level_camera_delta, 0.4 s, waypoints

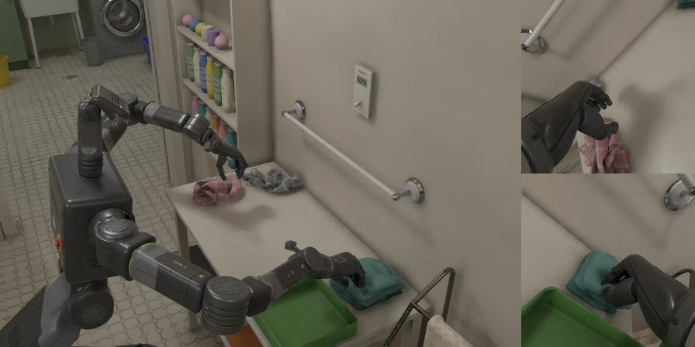R 220 1039 1171, 29 94 18, 79 -34 51, 2, tips 11 38 123, 21 53 125, 4 57 125, -13 56 122, -29 57 110. L -124 948 1611, 0 100 0, -96 0 -27, 36, tips 15 -21 124, 21 -72 125, 4 -73 125, -13 -73 122, -27 -75 110. Base. Camera 1841, -1 50 86, 100 2 0

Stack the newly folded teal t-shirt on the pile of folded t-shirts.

R501499501496500506534t504485501i501522499m500516499r501513499l501515499 L500500500500500500501t500500500i500500500m500500500r500500500l500500500 B500500500
